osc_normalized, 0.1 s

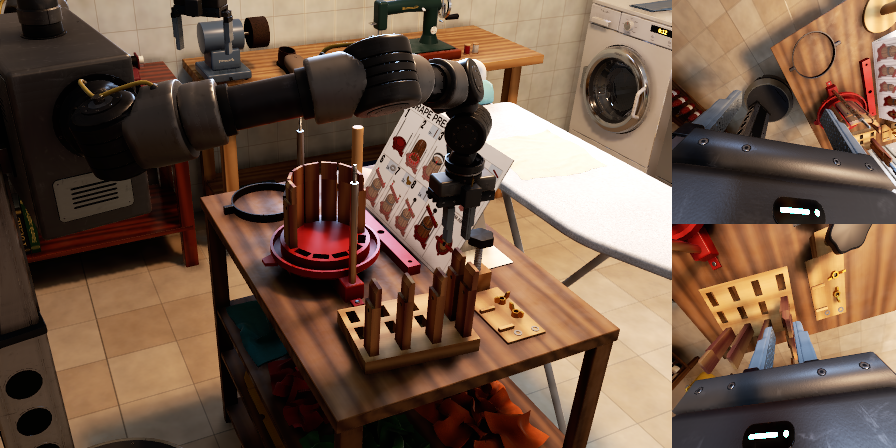R 630 -380 1011, 0 0 -100, 97 -26 0, 26. L 451 309 1219, 0 0 -100, 65 -76 0, 110. Base. Camera -183 -1204 1681, 48 72 -50, 84 -55 1

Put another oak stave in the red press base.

[0.000, -0.006, -0.006, 0.000, 0.000, 0.000, 0.52, 0.000, 0.000, 0.000, 0.000, 0.000, 0.000, -1.00, 0.000, 0.000, 0.000]
